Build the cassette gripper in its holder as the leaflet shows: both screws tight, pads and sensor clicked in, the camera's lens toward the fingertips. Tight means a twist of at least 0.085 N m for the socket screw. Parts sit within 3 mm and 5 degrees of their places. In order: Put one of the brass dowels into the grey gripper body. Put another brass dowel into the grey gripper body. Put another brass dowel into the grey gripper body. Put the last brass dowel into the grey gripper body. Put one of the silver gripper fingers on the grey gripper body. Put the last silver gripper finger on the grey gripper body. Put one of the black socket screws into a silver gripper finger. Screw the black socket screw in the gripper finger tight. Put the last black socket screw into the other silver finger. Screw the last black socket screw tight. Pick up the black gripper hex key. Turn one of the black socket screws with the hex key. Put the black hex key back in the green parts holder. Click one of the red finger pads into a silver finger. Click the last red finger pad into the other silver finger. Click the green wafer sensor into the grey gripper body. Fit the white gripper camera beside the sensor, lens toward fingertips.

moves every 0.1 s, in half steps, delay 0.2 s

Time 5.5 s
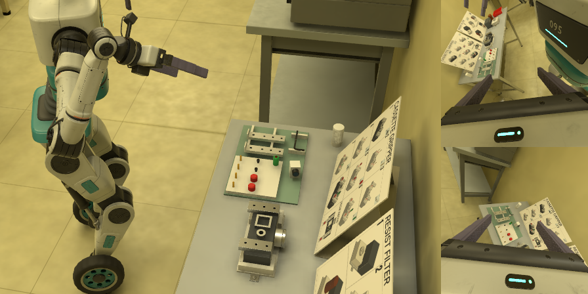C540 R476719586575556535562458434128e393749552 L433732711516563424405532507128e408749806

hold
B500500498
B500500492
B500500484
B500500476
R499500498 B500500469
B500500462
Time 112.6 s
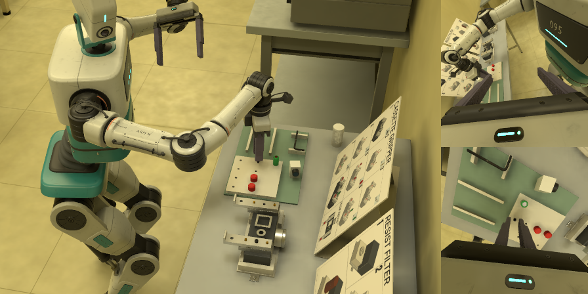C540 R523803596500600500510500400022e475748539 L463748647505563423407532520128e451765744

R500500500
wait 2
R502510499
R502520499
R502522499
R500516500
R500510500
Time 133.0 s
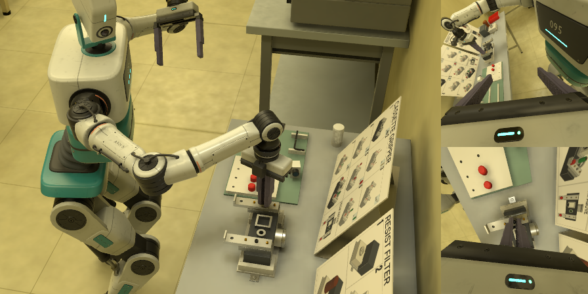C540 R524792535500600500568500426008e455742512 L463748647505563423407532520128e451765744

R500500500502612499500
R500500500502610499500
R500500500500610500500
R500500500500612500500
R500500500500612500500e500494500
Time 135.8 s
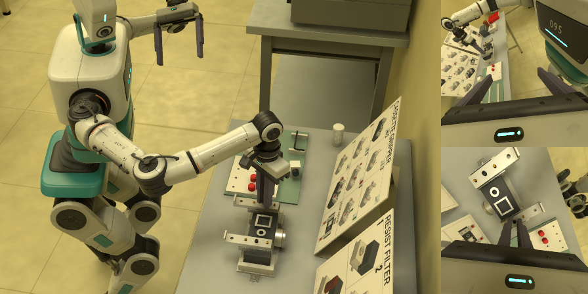C540 R524792535500600500436500577014e455743512 L463748647505563423407532520128e451765744

R500500500500398500500
R500500500500390500500
R500500500500388500500
R500500500500388500500
R500500500500388500500
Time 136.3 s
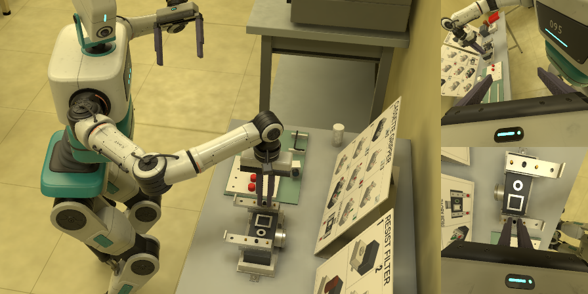C540 R524792535500600500400500498014e455742512 L463748647505563423407532520128e451765744

R500500500500388500500
R500500500499388498500
R500500500499388498500
R500500500500388500500
R500500500500388500500
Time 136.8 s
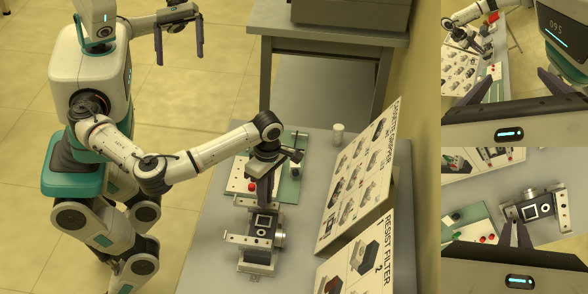C540 R524792535500600500455500411014e455743512 L463748647505563423407532520128e451765744

R500500500500388500500e500492500
R500500500500388500500
R500498500500388500500
R500500500500388500500
R500500500500388500500
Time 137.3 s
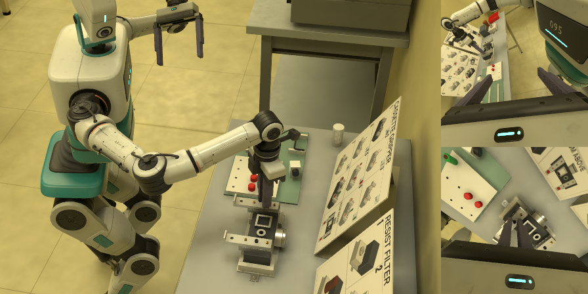C540 R524792535500600500557500418014e455742512 L463748647505563423407532520128e451765744

R500500500500388500500
R500500500500390500500
R500500500500390500500
R500500500500388500500
R500500500500388500500
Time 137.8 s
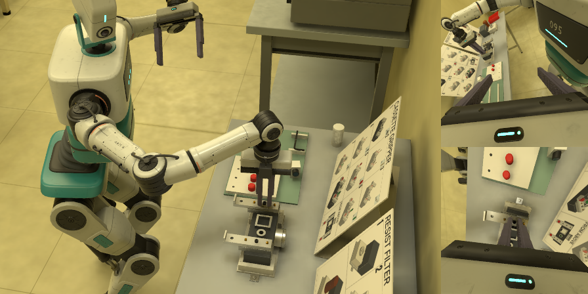C540 R524792535500600500599500511014e455743512 L463748647505563423407532520128e451765744

R500500500500388500500e500494500
R500500500500388500500
R500500500500408500500
R500500500500442500500
R500500500500472500486
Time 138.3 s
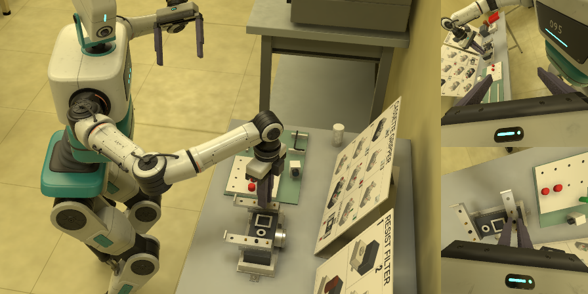C540 R524792535500600501543500590014e455742512 L463748647505563423407532520128e451765744

R500500500500490500500
hold
hold
hold
hold
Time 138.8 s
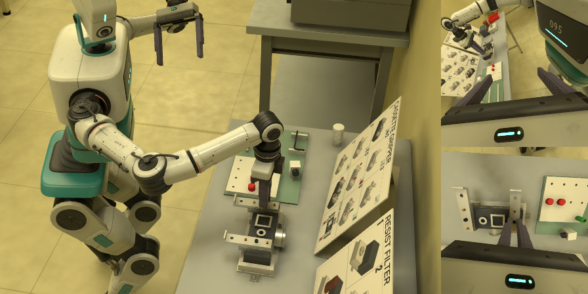C540 R524792535500600501530499595008e455742512 L463748647505563423407532520128e451765744

R500500500500526500500
R500500500500572500500
R500500500500602500500
R500500500500610500500
R500500500498612501500
